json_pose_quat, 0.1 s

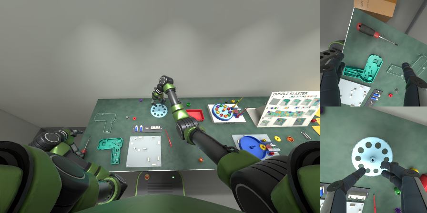R 644 12 843, 1 -6 -100, 33 -94 6, 34, tips 0 -27 145, 12 25 146, -12 25 146. L 298 482 913, 1 0 -100, 94 34 1, 126, tips 0 75 145, 12 -74 147, -12 -74 147. Base. Head 0 54. Camera 106 2 1565, 58 0 -81, 0 -100 0
{"right": {"position": [0.644, 0.012, 0.843], "rotation": [0.029, 0.985, 0.168, -0.001], "gripper": 0.034, "thumb": [0.000, -0.027, 0.145], "index": [0.012, 0.025, 0.146], "middle": [-0.012, 0.025, 0.146]}, "left": {"position": [0.298, 0.482, 0.913], "rotation": [0.003, 0.575, 0.818, 0.003], "gripper": 0.126, "thumb": [0.000, 0.075, 0.145], "index": [0.012, -0.074, 0.147], "middle": [-0.012, -0.074, 0.147]}, "base": [0.000, 0.000, 0.000], "head": [0.000, 0.950]}

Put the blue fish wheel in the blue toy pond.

{"right": {"position": [0.648, 0.020, 0.843], "rotation": [0.026, 0.986, 0.165, 0.003], "gripper": 0.035}, "left": {"position": [0.298, 0.481, 0.913]}}
